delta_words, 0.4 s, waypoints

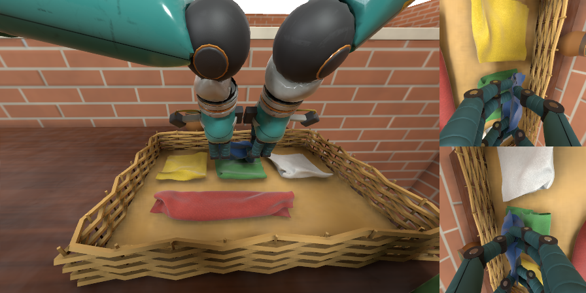R 85 173 321, -4 82 57, 0 57 -82, 0, tips 0 -5 143, 12 3 144, -12 8 146. L 0 173 316, 2 83 56, -4 -56 83, 0, tips 0 8 144, 12 -8 145, -12 -8 146. Base. Head 0 29. Camera 259, 0 48 88, 100 0 0

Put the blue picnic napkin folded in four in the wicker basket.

R down 18 near 20 tipnear 8t500507497i500496498m500492497 L down 18 near 20 tipnear 8 cw 1t500491496i500506498m500507497 B500500500
